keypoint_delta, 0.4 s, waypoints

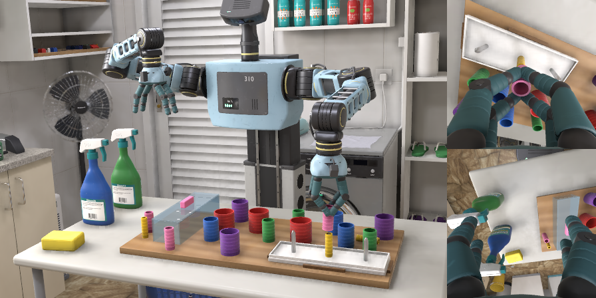R -228 246 1796, 0 100 0, 85 0 -53, 112, tips 19 -66 131, 19 66 131, -19 66 131, -19 -66 131. L 232 432 1299, -1 100 1, -100 -1 4, 0, tips 19 5 131, 19 -6 131, -19 -6 131, -19 5 130. Base. Camera 1414, -1 21 98, 100 4 0

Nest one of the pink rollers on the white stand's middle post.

R500500500500500501500500501 L496517501509500494509498494t500490495i500516492m500514493r500486493 B500500500
